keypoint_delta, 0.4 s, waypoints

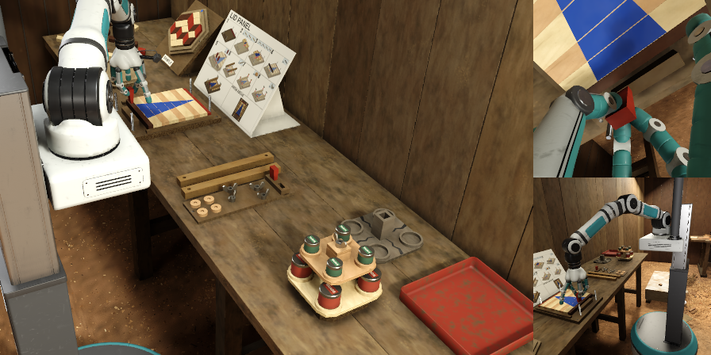R -393 921 1833, 2 100 1, -86 2 -51, 11, tips 0 -14 146, 89 -29 145, 8 11 146, -8 11 146, -89 -29 145. Base. Camera 1827, 3 56 83, 100 -5 0

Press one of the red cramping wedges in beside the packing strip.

R498528499494500495514500507t500513492i500500500m498490495r501489495l500500500 B500500500
